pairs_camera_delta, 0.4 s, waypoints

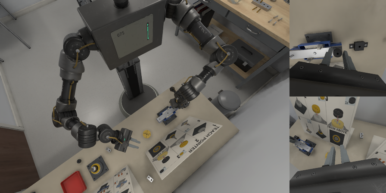R -43 270 745, 70 46 54, -30 88 -36, 17. L 225 70 946, 5 39 92, 95 -29 8, 33. Base. Camera 1837, -4 -39 -92

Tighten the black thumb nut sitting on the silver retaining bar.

R: position x=+0 y=+0 z=+0 rotation rx=+0.1 ry=-0.9 rz=+0.3 | L: position x=+0 y=+0 z=+0 rotation rx=+0.0 ry=-0.3 rz=-0.6 grip=-33 | base forward=+0 left=+0 turn_left=-0.1
